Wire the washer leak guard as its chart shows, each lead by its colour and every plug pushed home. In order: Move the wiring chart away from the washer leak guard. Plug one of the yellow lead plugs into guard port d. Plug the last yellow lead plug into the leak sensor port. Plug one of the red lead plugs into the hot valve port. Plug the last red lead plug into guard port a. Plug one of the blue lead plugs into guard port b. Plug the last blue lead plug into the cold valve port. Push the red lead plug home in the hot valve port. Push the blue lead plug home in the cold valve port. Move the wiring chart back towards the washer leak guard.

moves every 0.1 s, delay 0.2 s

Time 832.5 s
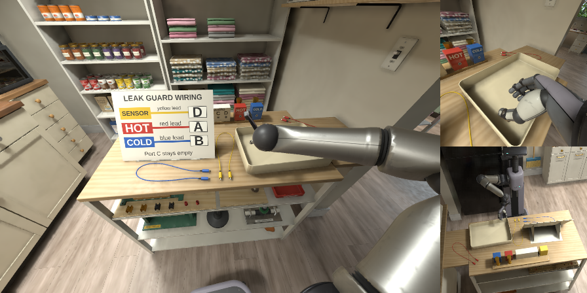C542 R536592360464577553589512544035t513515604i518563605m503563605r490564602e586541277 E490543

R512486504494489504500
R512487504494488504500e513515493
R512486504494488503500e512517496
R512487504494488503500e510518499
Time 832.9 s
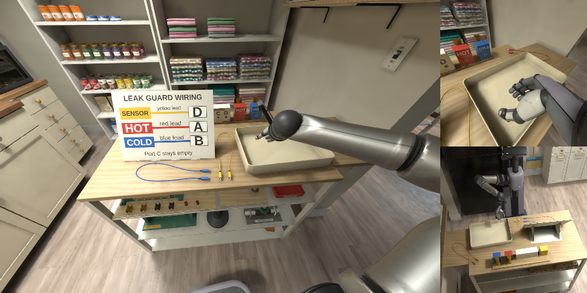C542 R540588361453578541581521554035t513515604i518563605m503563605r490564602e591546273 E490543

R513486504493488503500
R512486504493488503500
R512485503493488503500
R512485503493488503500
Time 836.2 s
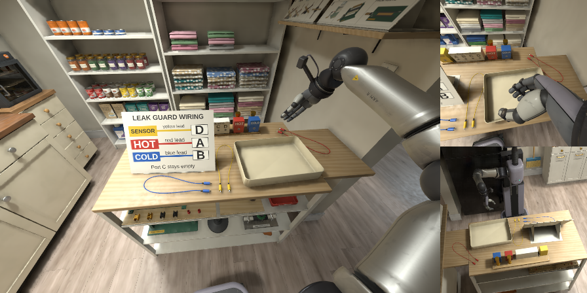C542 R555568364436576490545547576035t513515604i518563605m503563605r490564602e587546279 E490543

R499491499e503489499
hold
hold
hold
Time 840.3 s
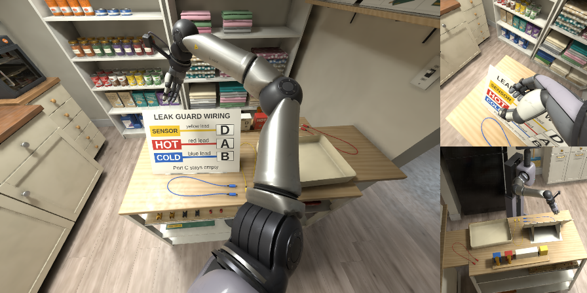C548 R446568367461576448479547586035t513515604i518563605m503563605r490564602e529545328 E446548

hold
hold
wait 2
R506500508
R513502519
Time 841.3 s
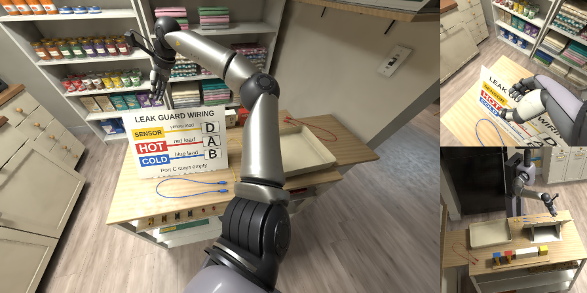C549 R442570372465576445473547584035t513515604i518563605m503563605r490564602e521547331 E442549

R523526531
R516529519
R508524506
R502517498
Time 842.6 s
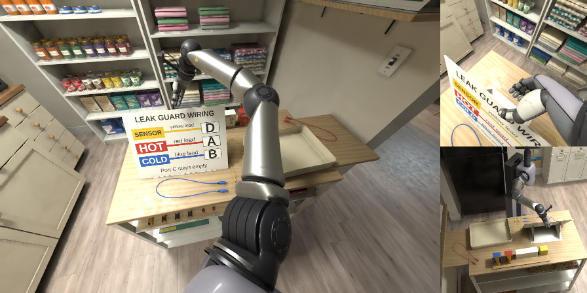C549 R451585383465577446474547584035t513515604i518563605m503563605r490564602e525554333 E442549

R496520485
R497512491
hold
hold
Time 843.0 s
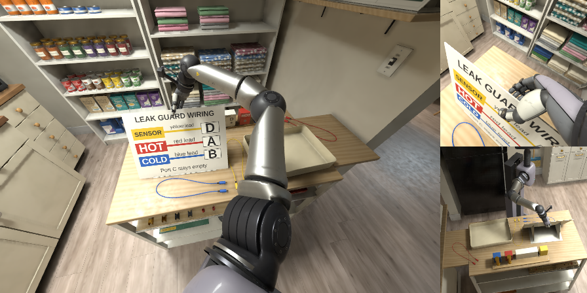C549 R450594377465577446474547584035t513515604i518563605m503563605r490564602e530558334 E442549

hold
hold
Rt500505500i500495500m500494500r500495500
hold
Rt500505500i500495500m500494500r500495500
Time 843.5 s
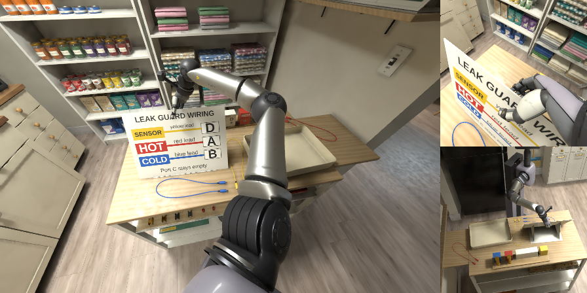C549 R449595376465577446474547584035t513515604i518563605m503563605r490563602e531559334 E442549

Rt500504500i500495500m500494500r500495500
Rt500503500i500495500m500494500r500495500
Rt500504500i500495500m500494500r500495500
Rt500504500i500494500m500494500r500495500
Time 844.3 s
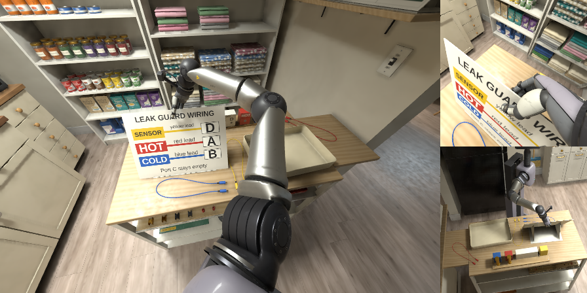C549 R449595376465577446474547584009t513526604i518548606m503547606r490549602e531559334 E442549

Rt500504500i500499499m500499499r500495500
Rt499505500r500496500
Rt499505500
Rt500505500
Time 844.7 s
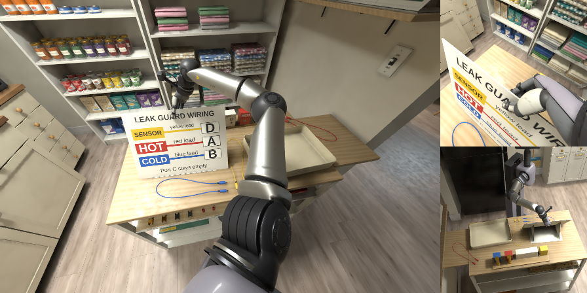C549 R449595376465577446474547584002t513531605i518546605m503544605r490543602e531559334 E442549

Rt501506498i500496499m501497499r500497500
Rt502520491i499488495m501493497r500496498
Rt505532481i498480490m501488494r501494497
Rt505535477i498479488m501488493r501493496
Ri498479489m501487493
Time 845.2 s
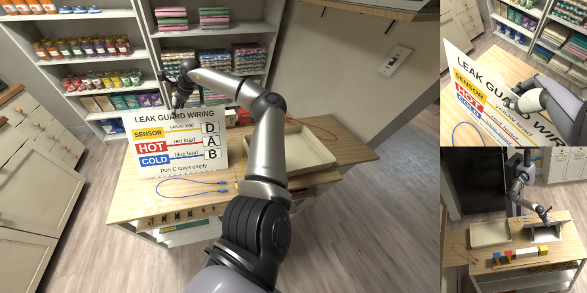C549 R449595376465577446474547584000t513534604i518545605m504544605r489542603e531559334 E442549

hold
hold
Ri498479488
hold
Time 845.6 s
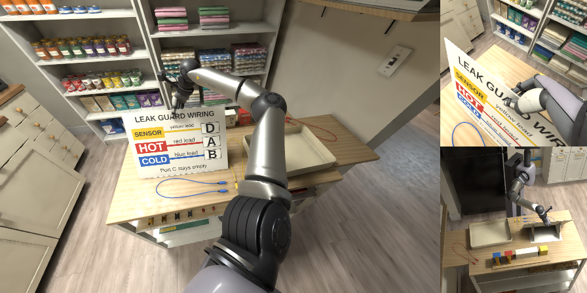C549 R449595376465577446474547584000t513535604i518545605m502543605r489541602e531559334 E442549

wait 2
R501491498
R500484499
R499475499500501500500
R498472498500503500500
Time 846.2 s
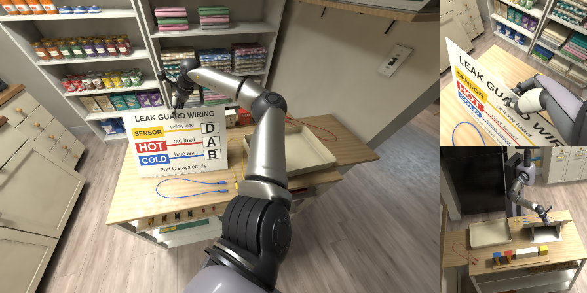C549 R449593376465577446474547584000t513535604i518545605m502543605r489541602e531558333 E442549

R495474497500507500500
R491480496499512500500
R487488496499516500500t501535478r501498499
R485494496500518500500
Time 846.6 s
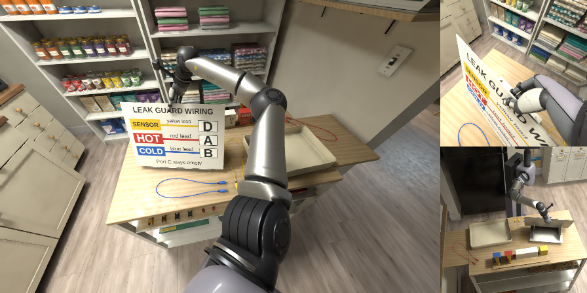C549 R447585376461577449480547586000t516535604i518545605m502541605r490538600e529555333 E442549

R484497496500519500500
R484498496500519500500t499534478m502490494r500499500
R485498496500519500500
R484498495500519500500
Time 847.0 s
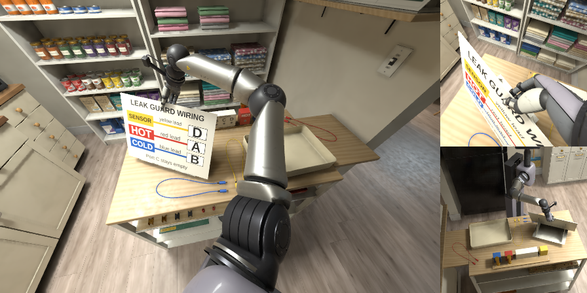C549 R442584375451577459500547588000t516535604i518545605m503541605r490538601e527552332 E442549

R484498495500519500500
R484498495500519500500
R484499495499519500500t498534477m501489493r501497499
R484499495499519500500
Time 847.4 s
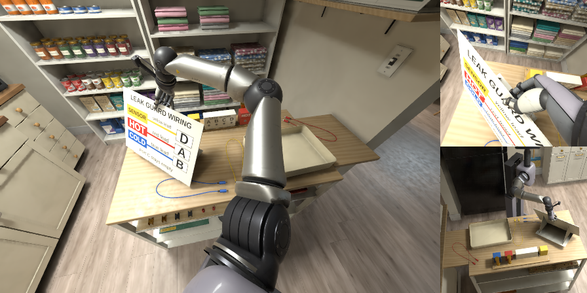C549 R436584375443577472521547586000t516535604i518545605m503542605r490539601e523548331 E442549

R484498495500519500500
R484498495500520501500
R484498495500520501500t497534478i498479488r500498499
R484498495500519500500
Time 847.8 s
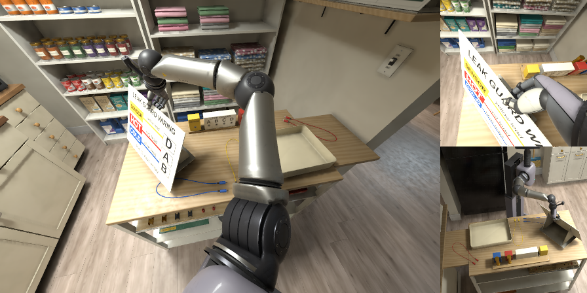C549 R430584374438577486541547578000t516535604i518545605m504542605r490538601e517544330 E442549

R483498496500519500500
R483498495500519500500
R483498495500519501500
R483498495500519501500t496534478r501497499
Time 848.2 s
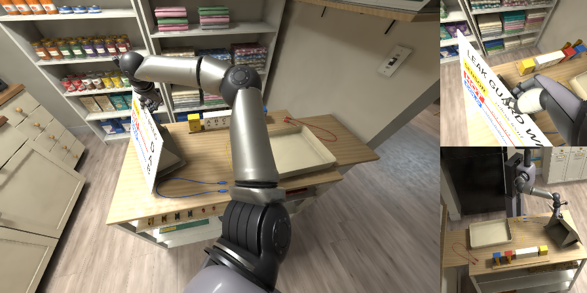C549 R424584374436577501558547566000t516535604i518545605m504542605r490538601e507540328 E442549

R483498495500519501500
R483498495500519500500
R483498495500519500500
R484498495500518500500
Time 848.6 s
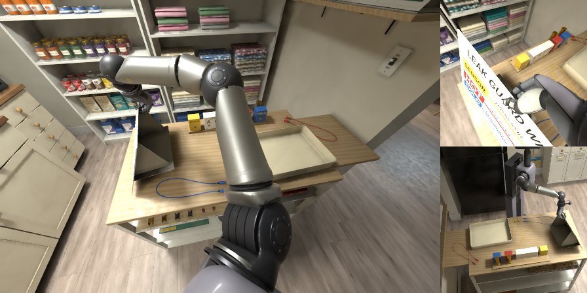C549 R417584373438577516572547551000t516535604i518545605m504542605r490538602e497538324 E442549

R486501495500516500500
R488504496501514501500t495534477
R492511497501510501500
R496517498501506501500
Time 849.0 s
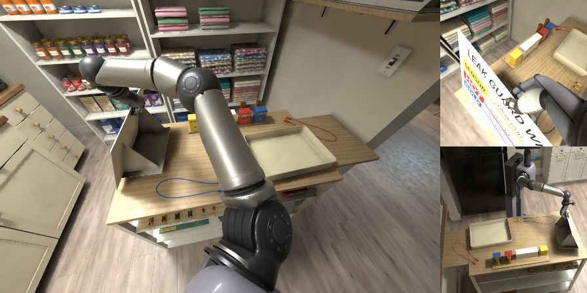C549 R413585372443577527580547536000t515535604i518545605m504542605r490538602e488539321 E442549

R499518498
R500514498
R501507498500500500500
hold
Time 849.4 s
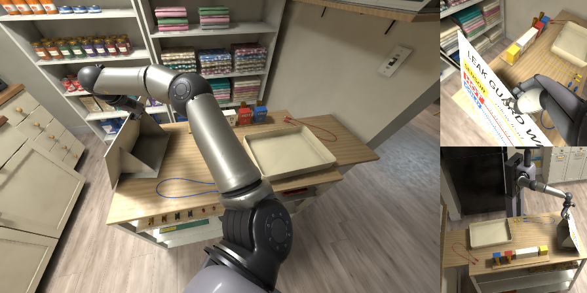C549 R411590372444577532583547531000t515534604i518545605m504542605r490538602e484542320 E442549

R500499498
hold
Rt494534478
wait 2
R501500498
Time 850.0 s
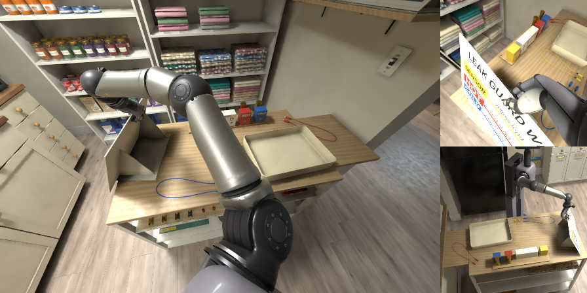C549 R411592372444577531583547531000t515534604i518545605m504542604r490538602e484542321 E442549

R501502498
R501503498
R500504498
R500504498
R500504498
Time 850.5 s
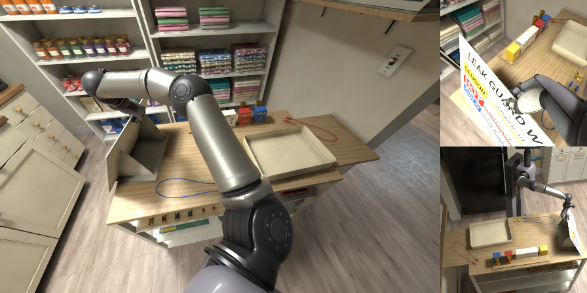C549 R411593372444577532583547531000t514534604i518545605m504541604r490538602e484543321 E442549

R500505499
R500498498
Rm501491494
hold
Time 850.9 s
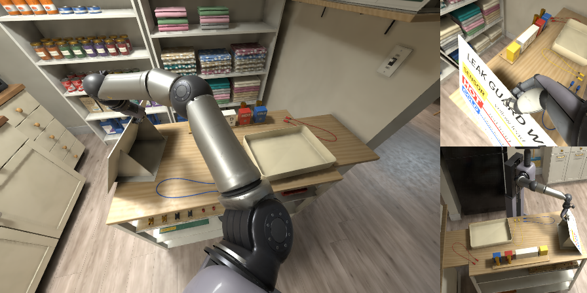C549 R411594372444576532582548531000t515534604i518544605m504541604r490538601e484543322 E442549

hold
hold
hold
R500499499t496526486i499485493m502492496r500498499
Rt498508497i500495498m501498499r500499500
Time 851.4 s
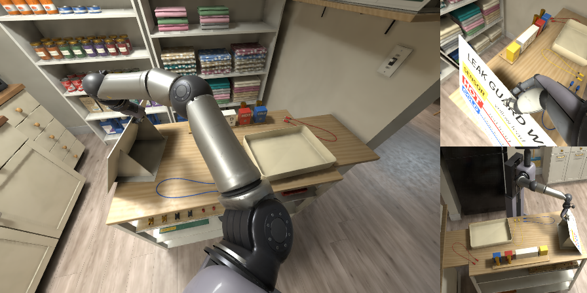C549 R411594372444577532583547531000t514534604i516545605m502541604r490538602e484543321 E442549

Rt500499500i501501500m500501500r500501500
Rt500498500i501502500m500502500r500502500
Rt499497500i500503500m499503500r500504500
Rt499496500i500504500m499505500r500506500
Rt499487500i500514500m499515500r500516501
Rt499485500i500515500m501514501r500520501
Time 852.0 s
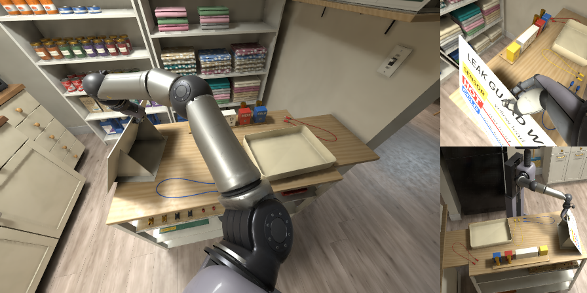C549 R411594372444577532583547531002t515531604i518548605m501544604r490541602e484543321 E442549

Rt499488500i500511500m502511501r500514501
Rt499494500m502508501r500506499
Rr500505499
Rm501503500
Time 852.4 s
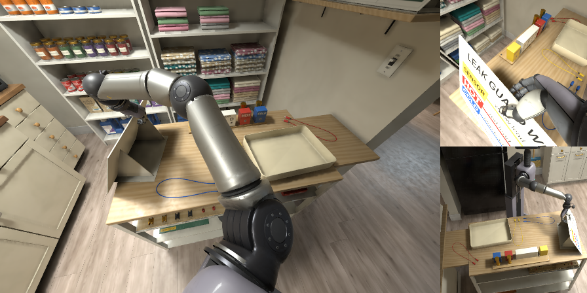C549 R411594372444577532583547531031t513517604i518563605m502559605r489559603e484543321 E442549

hold
hold
hold
hold
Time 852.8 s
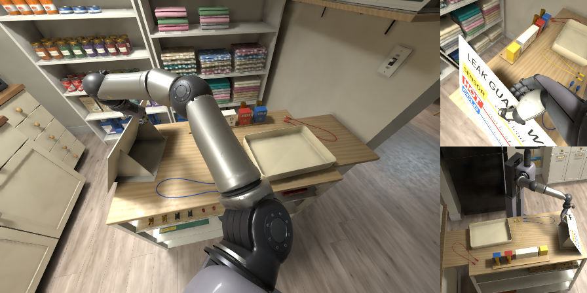C549 R411594372444577532583547531035t513515604i518563605m503563605r489564602e484543321 E442549

R501498498
R504493497
R507487495
R512479493
R515475492
R516473492
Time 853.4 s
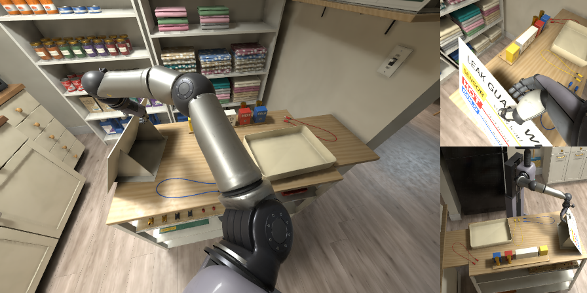C549 R412592371444577532583547531035t513515604i518563605m503563605r489564602e485542321 E442549

R514474492
R511479494
R508485495
R505491496
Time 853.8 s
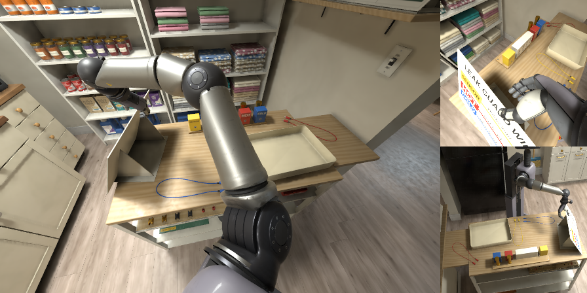C549 R418582369444577532582547531035t513515604i518563605m503563605r489564602e492536321 E442549

hold
hold
R500499499
hold
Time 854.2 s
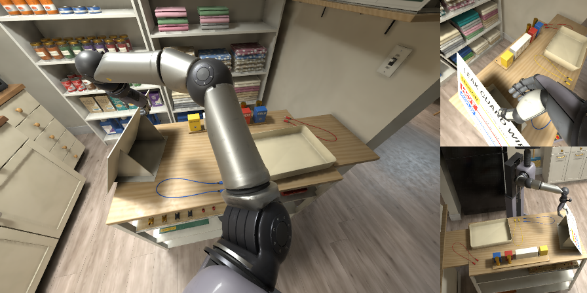C549 R419580369444577532583547531035t513515604i518563605m503563605r489564602e494535321 E442549

hold
Rt499497501i499505501m500496498r500499500
Rt500489501i498513501m501483488r500487494
Rt500480500i496521500m501477474r501475480
Rt500479498i496519498m501480463r502474465
Rt500485497i497512497m501490474r503484465
Rt500492498m501497485r501495475
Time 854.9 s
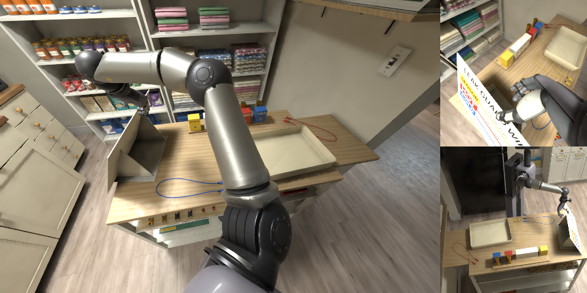C549 R419580369444577532583547531048t513501606i515581606m504542585r489543588e494535321 E442549

Rm501500494
Rm500500497
R501499499t500506501i500497500
R510498500498504499500t501511499i500491495r500500499
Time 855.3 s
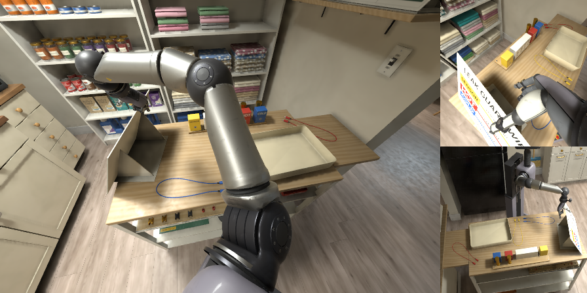C549 R419580369444577532583547531059t513489603i513586605m505537563r492534557e494535321 E442549

R521497502496509499500t500514493i500489490
R531499502494514499500t500513488i500491488
R535502501493517500500t500511488i501492489
R534506500491519500500t501511493i501490495
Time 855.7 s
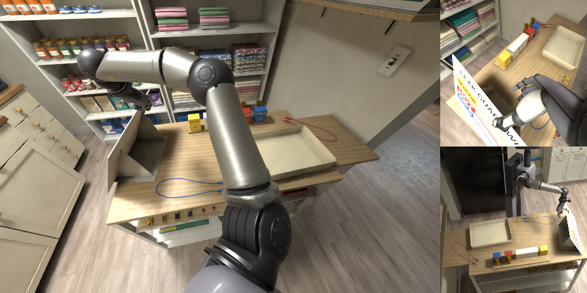C549 R422579369446578532584547526042t513501602i513574602m505536563r492534556e495535321 E442549

R531509498490521501500t501510497i501490498
R527512497490521502500t500506499i500495500
R526514496490521502500i501495500
R524516495491521503500i501496500
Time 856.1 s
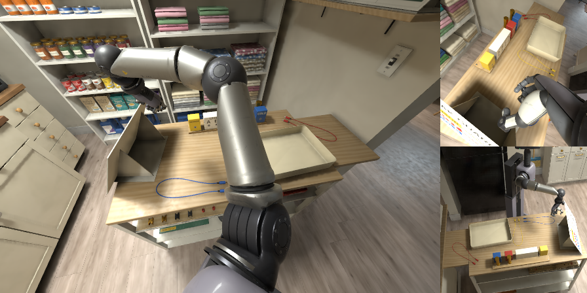C549 R434582370453581535587549502022t514515591i514563592m505536563r492534555e501535324 E442549

R523517494491522503500i500496500
R522517493492522503500t501503500
R522518492492522503500t501504500
R522518492492522503500t500501500i500498499
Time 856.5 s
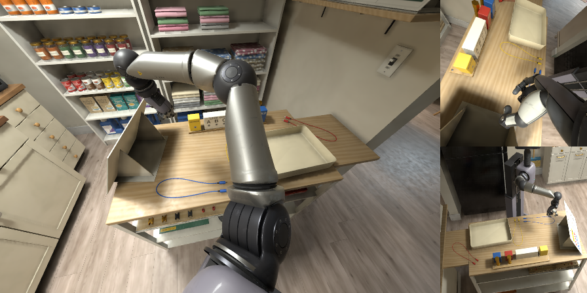C549 R444588368461584538581551470016t514518591i514557592m505536563r492534555e508538327 E442549

R522518492492522502500t500503499i501495498m500500498r500500499
R521518492493522502500t500500499i500499500m500501500r500501500
R521518491493522502500t500501500i500502500r500500501
R521518491494522501500m500500501r500500501
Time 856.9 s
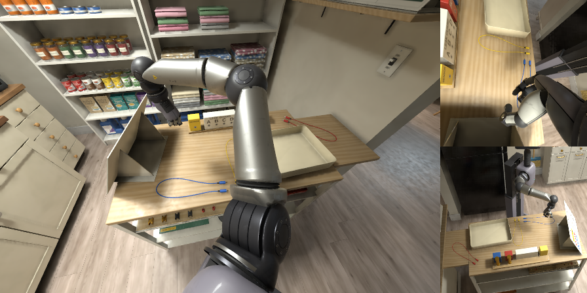C549 R452595366469587539567549445011t514521590i515554591m505536562r492534555e515542329 E442549

R521518491493523501500
R521517491494523500500
R521517490493523500500
R520517490494522500500
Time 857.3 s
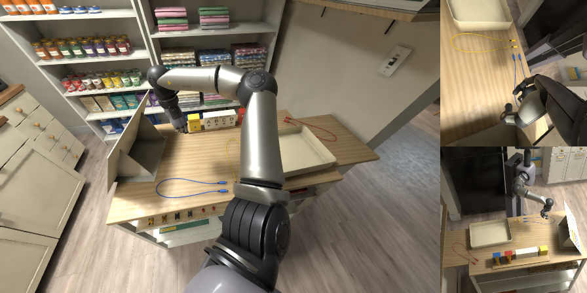C549 R460602363478589540548545425012t514522590i515557591m505537562r492534556e522546331 E442549

R520517490494522500500
R520516489493522499500
R520516489493523499500
R519515490493523498500
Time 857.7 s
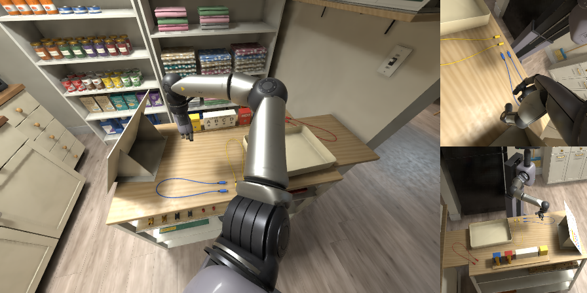C549 R468608360489592537525539411012t514522590i515557591m505537562r492534556e530551331 E442549

R519515490493522498500
R519515490493522498500
R519515489493522498500e525541500
R519514489493522498500e525552499
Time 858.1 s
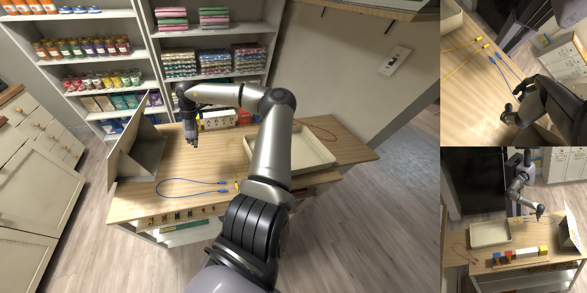C549 R475614357500595531499531405012t514522590i515557591m505537562r492534556e538558332 E442549

R519514489493522498500e523557496
R520513490493522498500e521552492
R519513489492522498500e518545489
R520513489492522497500e518535487
